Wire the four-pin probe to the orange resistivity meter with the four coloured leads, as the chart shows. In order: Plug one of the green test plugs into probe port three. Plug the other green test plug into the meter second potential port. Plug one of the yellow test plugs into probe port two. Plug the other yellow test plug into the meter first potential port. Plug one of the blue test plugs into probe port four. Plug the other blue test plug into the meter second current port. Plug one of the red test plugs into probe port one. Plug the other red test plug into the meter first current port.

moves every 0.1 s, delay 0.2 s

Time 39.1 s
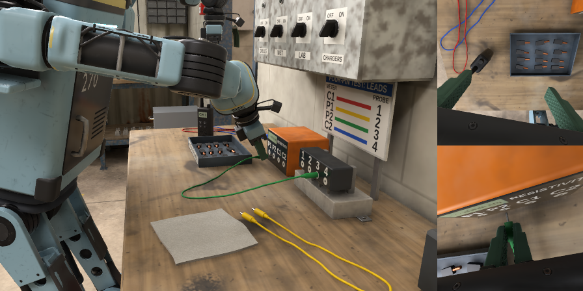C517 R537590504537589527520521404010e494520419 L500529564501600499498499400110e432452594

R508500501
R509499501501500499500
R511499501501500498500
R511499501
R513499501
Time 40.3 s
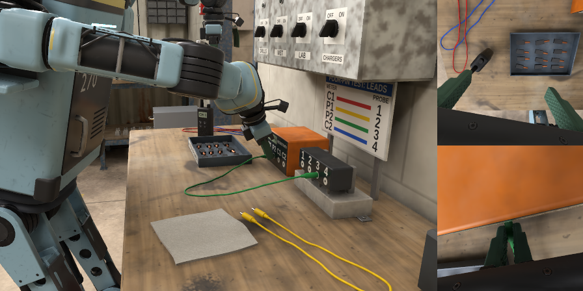C517 R541590505537589527520521404010e494521422 L500529564501600499498499400110e432452594

hold
R499500500
R499498500
R499492498
R497483494500499500503e505487489
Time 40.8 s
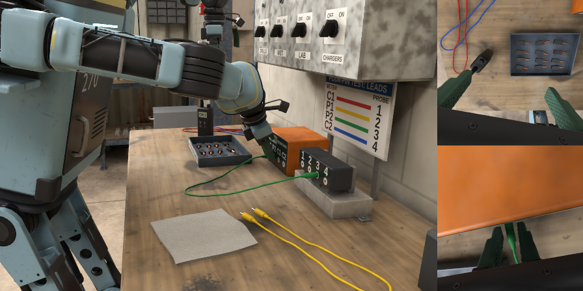C517 R541590505537589527520521404022e494521421 L500529564501600499498499400110e432452594

R494472482499492500500e508479473
R492466469498484499500e508475457
R493469458498475499500e504478445
R492479451497467499500e499485441
R492485448497463499500e495491441
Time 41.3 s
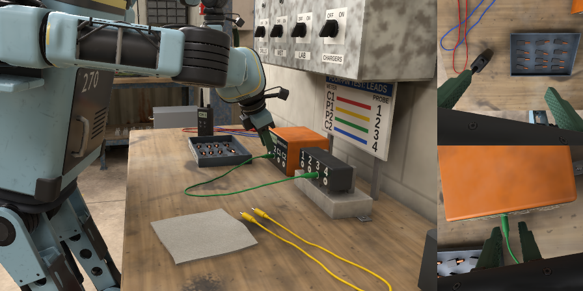C517 R539579498535589530531519407025e496513410 L500529564501600499498499400110e432452595

R492487449497462498500e491495446
R492489448497462498500e488498451
R491490447498462497500e486500455
R491494447499463497500e484503459
R491497446499463497500e484505464
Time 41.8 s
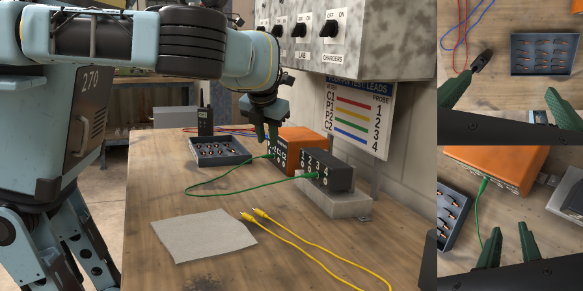C517 R535570471515590541582513444025e493508381 L500529564501600499498499400110e432452594

R491499446499462497500e484505468
R490503446500462497500e485507473
R491509449501463496500e486508479
R492518454501464496500e489510486
R493533463501467497500e495516495
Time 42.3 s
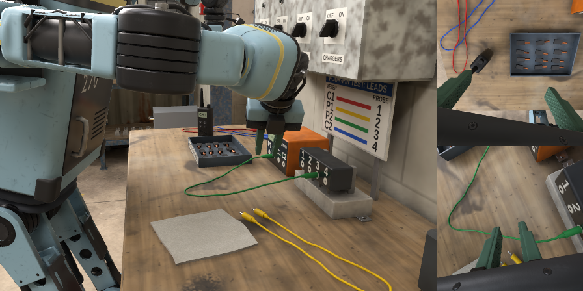C517 R530569443491591542599506509025e485511362 L500530564501600499498499400110e432452594

R495542474501472498500e499520502
R497537486501483499500e500517505
R500524495500493499500
R500512499
hold
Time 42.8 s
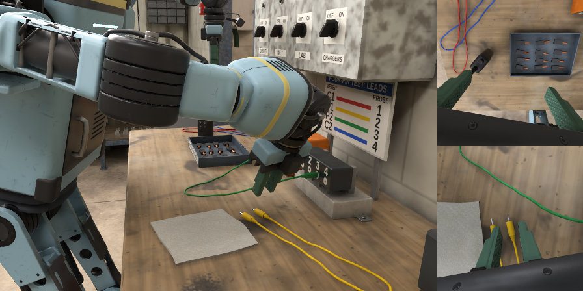C517 R526585425475590535582500558025e482519359 L500529564501600499498499400110e432452594

hold
R501499500
R501500500
R500504500
R499509500500501500500
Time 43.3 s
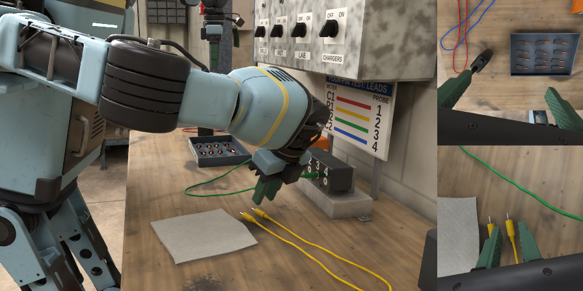C517 R526588425475591534581500559025e482520360 L500529564501600499498499400110e432452594

R499513501
R499515501500501500500
R499514501
R499511500500501500500
R499507500
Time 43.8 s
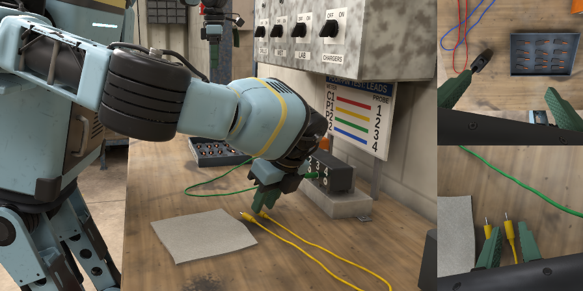C517 R526593425476591534582500558025e482523361 L500529564501600499498499400110e432452594

hold
hold
R501499500500500500475
hold
R500500500
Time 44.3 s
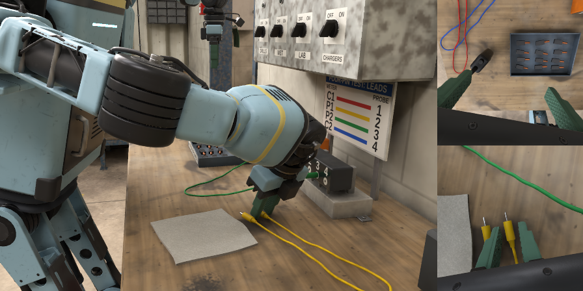C517 R526596425476591534582500557025e482524361 L500529564501600499498499400110e432452594

hold
hold
hold
R501492500500501500500
R503482501500503500500
R510466503500509500500e501482495
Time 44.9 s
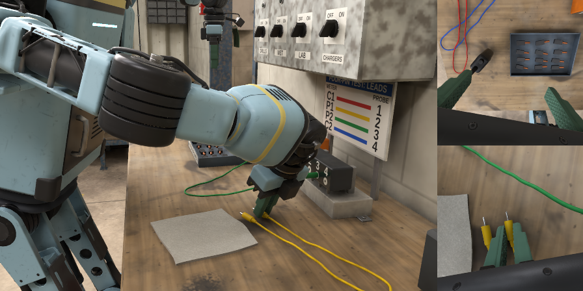C517 R526596425476591535582500557011e482524361 L500529564501600499498499400110e432452594

R516456506500517500500e502477494
R520452510500525500500e501477494
R520457512500531501500e500480495
R518466515500534500500e499482496
R514478517500536500500e499486497
